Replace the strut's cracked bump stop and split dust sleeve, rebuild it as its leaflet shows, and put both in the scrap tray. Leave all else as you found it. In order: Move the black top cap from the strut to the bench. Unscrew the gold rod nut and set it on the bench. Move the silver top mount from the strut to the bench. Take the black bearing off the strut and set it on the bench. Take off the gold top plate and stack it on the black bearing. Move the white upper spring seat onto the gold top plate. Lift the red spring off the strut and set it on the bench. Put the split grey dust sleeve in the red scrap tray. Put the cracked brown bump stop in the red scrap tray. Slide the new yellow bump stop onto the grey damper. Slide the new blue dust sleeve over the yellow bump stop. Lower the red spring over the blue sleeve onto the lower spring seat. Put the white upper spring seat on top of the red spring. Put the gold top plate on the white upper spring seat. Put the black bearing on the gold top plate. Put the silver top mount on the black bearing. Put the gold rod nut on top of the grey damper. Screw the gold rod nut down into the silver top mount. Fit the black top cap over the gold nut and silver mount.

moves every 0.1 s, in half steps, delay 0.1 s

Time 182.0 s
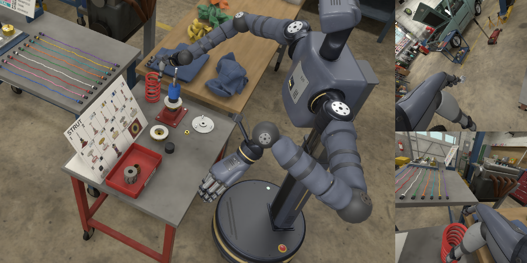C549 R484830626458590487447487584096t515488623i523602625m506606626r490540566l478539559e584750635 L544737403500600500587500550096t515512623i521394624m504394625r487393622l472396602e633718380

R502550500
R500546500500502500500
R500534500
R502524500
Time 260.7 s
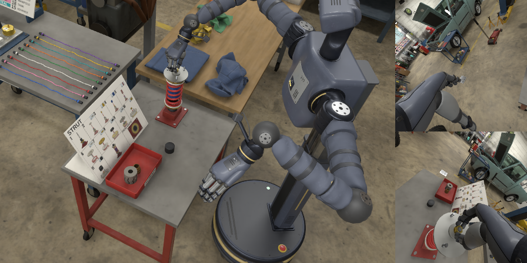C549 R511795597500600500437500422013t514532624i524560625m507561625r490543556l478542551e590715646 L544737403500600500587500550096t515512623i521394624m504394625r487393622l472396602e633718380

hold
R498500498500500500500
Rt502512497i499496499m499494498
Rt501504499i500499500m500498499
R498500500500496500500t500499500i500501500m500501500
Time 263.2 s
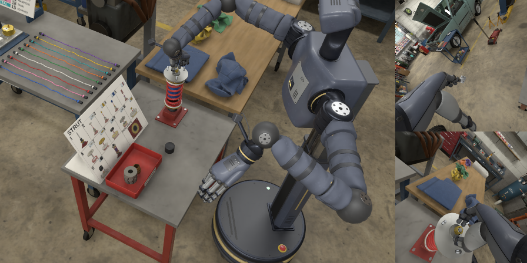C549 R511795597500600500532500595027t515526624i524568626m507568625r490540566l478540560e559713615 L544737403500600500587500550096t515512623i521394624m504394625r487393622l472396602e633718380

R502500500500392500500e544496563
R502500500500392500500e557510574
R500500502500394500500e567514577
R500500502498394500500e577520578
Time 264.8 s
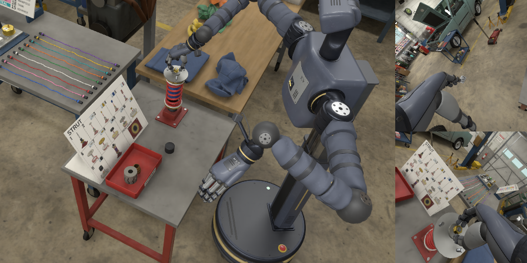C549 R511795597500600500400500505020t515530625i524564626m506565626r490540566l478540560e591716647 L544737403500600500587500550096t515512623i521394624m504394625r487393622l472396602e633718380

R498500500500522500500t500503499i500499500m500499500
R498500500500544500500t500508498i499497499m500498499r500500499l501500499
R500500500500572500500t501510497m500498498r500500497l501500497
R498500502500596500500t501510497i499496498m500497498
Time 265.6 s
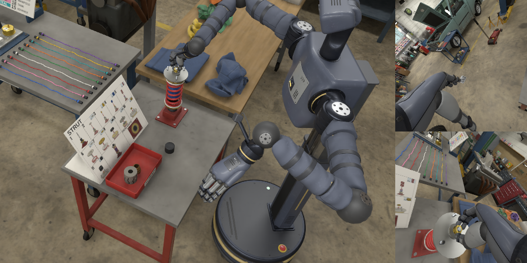C549 R512795597500600499453500588011t512533624i523560625m506559623r490540562l479540556e574718634 L544737403500600500587500550096t515512623i521394624m504394625r487393622l472396602e633718380

R496500502500608498500t507516495i499493498r500500497l500500498e448514439
R496500502500608500500l500500498
R496500504500608500500r500501497l500501498e458496442
R496500504500608500500t508516495l500501498e465488446
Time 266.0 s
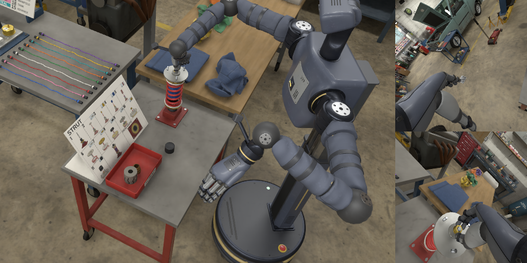C549 R512796596500600500531500595011t512534624i523560625m506558623r491540559l479540553e563722622 L544737403500600500587500550096t515512623i521394624m504394625r487393622l472396602e633718380

R496500504500608500500e472494455
R497500506500608500500
R497500506500608500500r499501499l500501499
R497500506500608500500
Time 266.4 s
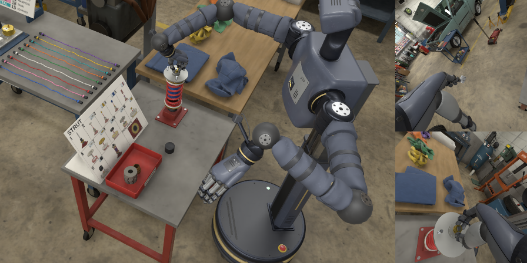C549 R511795596500600501590500544011t513534624i524561625m506559624r491541557l479541552e557722612 L544738402500600500587500550096t515512623i521394624m504394625r487393622l472396602e633718380

R499500508498606500500
R501500508498606502500t508515495i498491497m499496498r500502500e517510532
R501500506500608502500
R501500506500608500500
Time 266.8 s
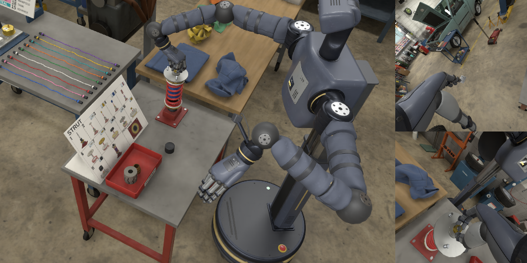C549 R511796596500600501594500466011t513534624i523561625m506558623r490542556l478542551e558726614 L544738402500600500587500550096t515512623i521394624m504394625r487393622l472396602e633718380

R503500506498608500500
R503500506500608502500m500499499
R504500504500608502500
R506500505498610502500
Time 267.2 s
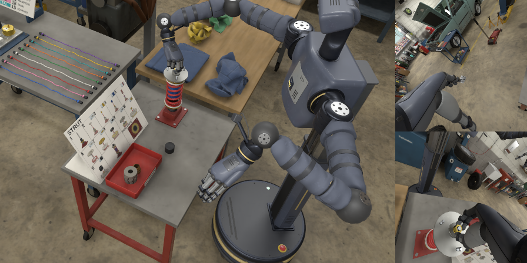C549 R510796597501600501541501409010t514534624i523561625m505558623r490543556l478542551e568726628 L544737403500600500587500550096t515512623i521394624m504394625r487393622l472396602e633718380

R506500503498610502500
R504500502500604502500
R504500500498584502500
R504500498498562502500
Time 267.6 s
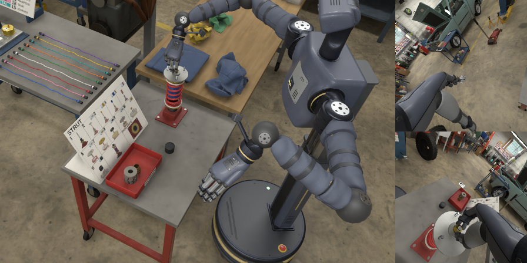C549 R511796597501600501465501406011t514534624i523562625m506558623r490543556l478542551e585724643 L544737403500600500587500550096t515512623i521394624m504394625r487393622l472396602e633718380

R504500498500534502500
hold
hold
hold
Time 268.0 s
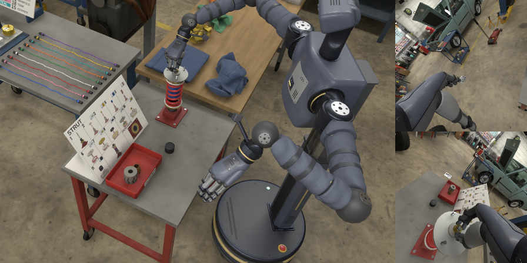C549 R511796597500600500446500416011t514534624i523562625m506558623r490543556l478542551e591723647 L544737403500600500587500550096t515512623i521394624m504394625r487393622l472396602e633718380

R502500498500478500500t504507498i499495499m500499500
R502500498500452500500t500501500i500499500m500499500
R502500498500424500500t500498500i500501500m500502500
R502500498500402500500t499497500i500502500m500503500
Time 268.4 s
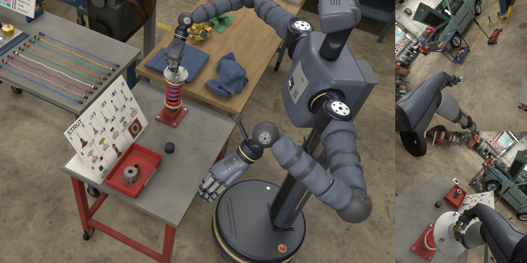C549 R511796597500600500467501406012t515533624i523563626m505558623r490543556l478542551e588724645 L544737403500600500587500550096t515512623i521394624m504394625r487393622l472396602e633718380

R502500498500394500500t500496500i500503500m500505500
R502500500500394500500t500494500i500504500m500506501r500499502l500499501
R502500500500394500500t501495500m501508501r500498505l501497503e421502422
R500500500500394498500m501505501r500499504l501498505
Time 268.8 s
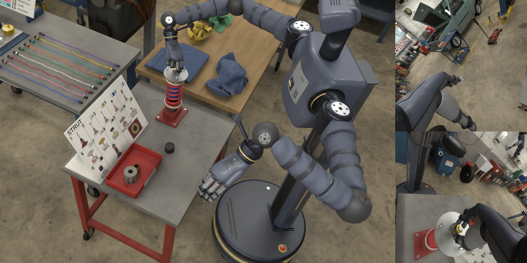C549 R511796597499600500544500410023t514528624i523567626m505564623r490543557l478541551e573727633 L544737403500600500587500550096t515512623i521394624m504394625r487393622l472396602e633718380

R498498500500392498500m501502501r500497504l500499503
R500498500502392500500m500500501r500498504l500500502
R500498500502394500500l500500502
R500498500502394500500
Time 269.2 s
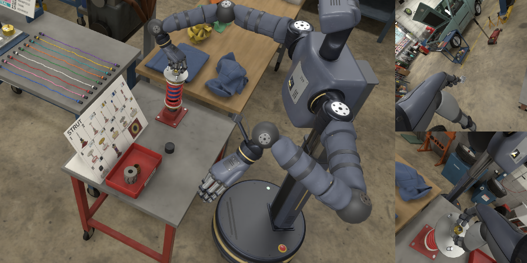C549 R511796597500600499595500470027t515526624i523568626m506568625r490539563l478539556e560727617 L544737403500600500587500550096t515512623i521394624m504394625r487393622l472396602e633718380

R500500502502394500500r500500502
R500500502502392500500l500500502
R500500502502392500500
R500500500500394500500r500501501e508466519
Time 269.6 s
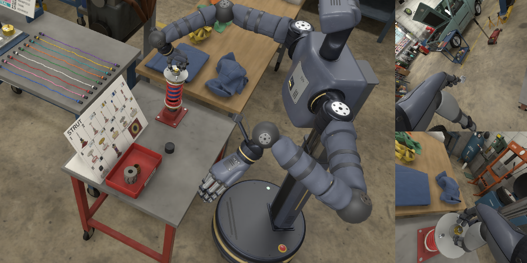C549 R511796597500600500587500549027t515526624i523568626m506568625r490539565l478539558e557724612 L544737403500600500587500550096t515512623i521394624m504394625r487393622l472396602e633718380

R500500500500396500500l501500501
R500498500500394500500
R502500500500394500500
R502500500500396500500
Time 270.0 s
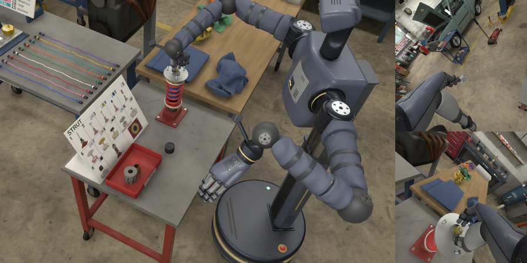C549 R511796597500600500525500597027t515526624i523568626m506568625r490540566l479539559e560717617 L544737403500600500587500550096t515512623i521394624m504394625r487393622l472396602e633717380

R500500502500396500500
R500500500498394500500e552478559
R502500500498394500500e566498569
R502498500500394500500
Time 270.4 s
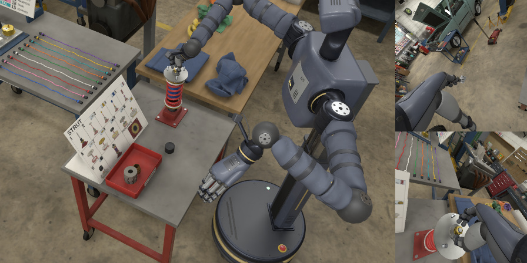C549 R511796597501600500448500585027t515526624i523568626m506568625r490540566l479539559e569712629 L544738403500600500587500550096t515512623i521394624m504394625r487393622l472396602e633718380

R500500502500394500500e580520568
R500500502498398500500
R500500502498418502500
R498498502498440504500
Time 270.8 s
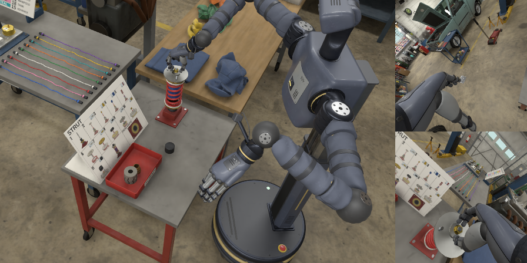C549 R511796597501600501403501525027t515526624i523568626m506568625r490540566l479539559e585715643 L544737403500600500587500550096t515512623i521394624m504394625r487393622l472396602e633718380

R498500502498468502500
hold
hold
R500500502
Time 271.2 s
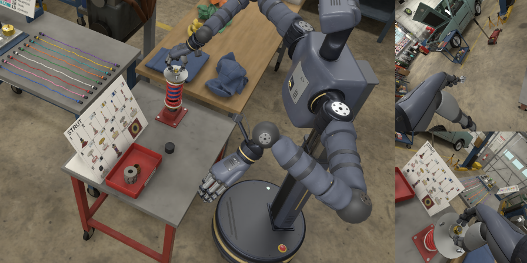C549 R511796597500600500400500504027t515526624i523568626m506568625r490540566l479539559e591716647 L544737403500600500587500550096t515512623i521394624m504394625r487393622l472396602e633718380

hold
hold
Rt500504500i501494499m500496500
hold
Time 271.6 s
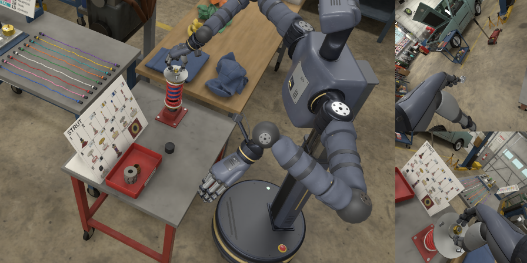C549 R511796597500600500400500505027t515526624i523568626m506568625r490540566l479539559e591716647 L544737403500600500587500550096t515512623i521394624m504394625r487393622l472396602e633718380

R500500500500502500500i500494500m500496500
R500500500500506500500t500503500i500496500m500495500
R500500500500522500500t500498500i500497500
R500500500500544500500t500501500i500499500m500501500
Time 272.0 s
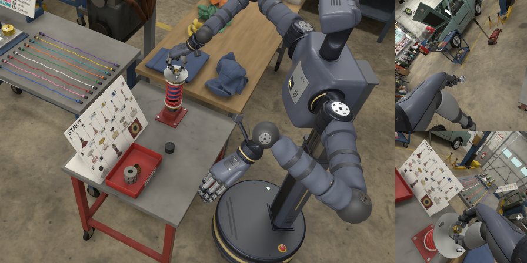C549 R511796597500600500400500509018t515529624i524561625m506562625r490540566l479539559e591716646 L544737403500600500587500550096t515512623i521394624m504394625r487393622l472396602e633718380

R500500498500574498500t501507498i499497499m500499499r500500499l500500499
R498500500502596498500t501513497i499495498m500497498r500500497l500500497
R498500500502606500500t501516495i498492497m500494497e423500442
R500500500502610500500r500500497
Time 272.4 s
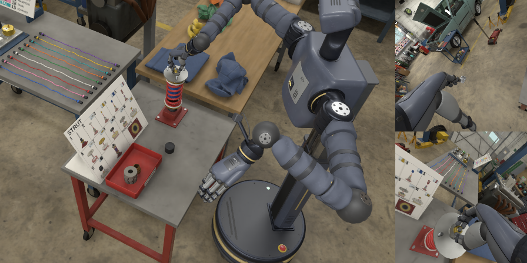C549 R511796597500600499422501563014t515531624i524560625m506561624r490540564l479539557e581717640 L544737403500600500587500550096t515512623i521394624m504394625r487393622l472396602e633718380

R500500502502610498500t503515496i499492498m500494498r500500497l501501498
R500500502500608498500i499492498l501501498
R500500502500608500500r500500497l501501498
R500500502502608500500r500500497l500500498e456518441
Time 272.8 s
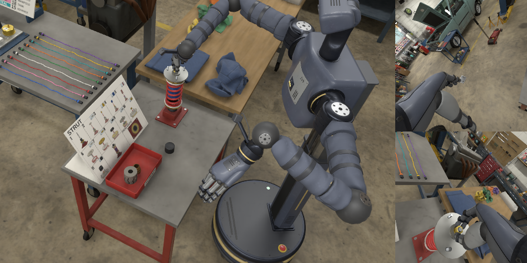C549 R511796597500600499493501600013t514532624i524559625m506561624r490540561l479540555e567719627 L544737403500600500587500550096t515512623i521394624m504394625r487393622l472396602e633718380

R500502502500608498500e461504444
R500502502500610498500t503515495r500501497l500500498e467492449
R500500502500610500500
R500500502500608500500
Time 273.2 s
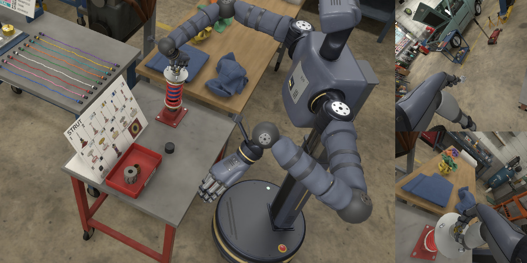C549 R511796597500600501568499573012t515532624i524559625m506561624r491541558l479540552e559721615 L544738403500600500587500550096t515512623i521394624m504394625r487393622l472396602e633717380

R500500502498608500500r499501499l500501499
R500500502500608502500
R500500502500608502500
R500500502500608500500r500501499l500501499e519508530
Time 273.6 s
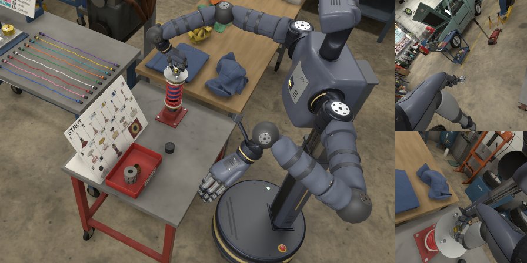C549 R511796597500600501600500500012t515533624i524559625m506561625r490542557l479541551e557726612 L544737403500600500587500550096t515512623i521394624m504394625r487393622l472396602e633718380

R500500502500608500500
R500500502500608502500
R500502502500608502500
R500500502500608502500
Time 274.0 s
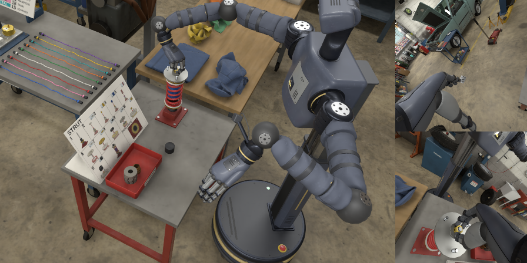C549 R511796597501600501569500427012t515533624i524559625m506561625r490542556l478542551e563728622 L544737403500600500587500550096t515512623i521394624m504394625r487393622l472396602e633718380

R500500502500608502500
R500500502500610504500
R500500502500610504500
R500500502500604502500
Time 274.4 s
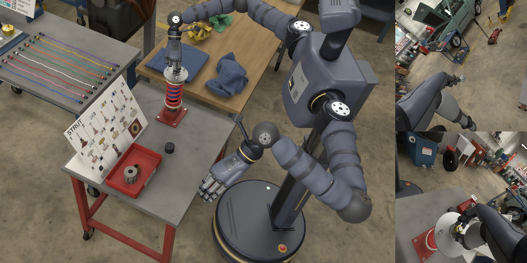C549 R511796597501600501494501400012t515533624i524560625m506561625r490542556l478542551e579726638 L544737403500600500587500550096t515512623i521394624m504394625r487393622l472396602e633718380

R500500502500586502500
R500500502500562504500
R500500500500532504500
R500500500500510502500t502511497i498493498r500501500
